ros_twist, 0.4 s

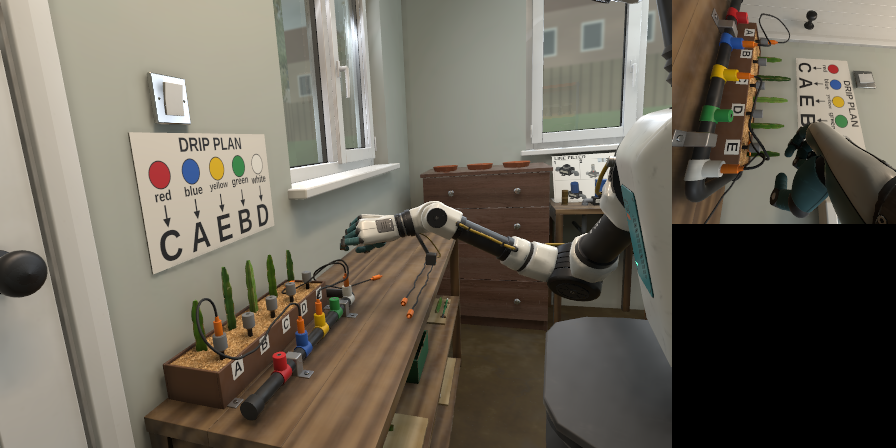R 638 -354 159, 84 -20 -50, 39 86 32, 14, tips 17 27 106, 17 67 108, 7 44 74, -10 40 66, -21 39 59. Base. Camera 187 516 409, 48 -86 -18, -88 -47 -8

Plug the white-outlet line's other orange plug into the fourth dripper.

twist: {linear: {x: 0.011, y: -0.010, z: -0.011}, angular: {x: 0.01, y: 0.01, z: 0.00}}
gripper: {position: 0.014}
thumb: {thumb_x: 0.000, thumb_y: 0.000, thumb_z: 0.000}
index: {index_x: 0.000, index_y: 0.000, index_z: 0.000}
middle: {middle_x: 0.000, middle_y: 0.000, middle_z: 0.000}
ring: {ring_x: 0.000, ring_y: 0.000, ring_z: 0.000}
little: {little_x: 0.000, little_y: 0.000, little_z: 0.000}
cmd_vel: {linear: {x: 0.060, y: -0.063}, angular: {z: 0.000}}
